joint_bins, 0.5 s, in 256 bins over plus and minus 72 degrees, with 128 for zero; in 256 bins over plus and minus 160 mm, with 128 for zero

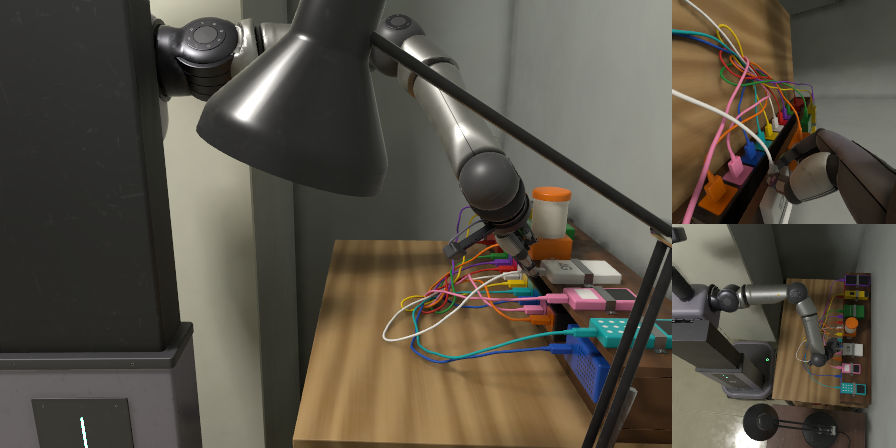R joints 136 80 -100 87 -62 90 -7, -50 -625 107, 0 -58 -81, 100 -4 3, 0, tips 13 30 104, 14 48 105, 6 37 53, -9 36 47. Torso joints 829. Base. Camera -808 -349 392, 96 1 -28, 0 -100 -1

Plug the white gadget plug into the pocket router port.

127 127 129 127 127 124 128 0 129 128 129 128 128 128 128 128 128 128 128 128 128 128 128 128
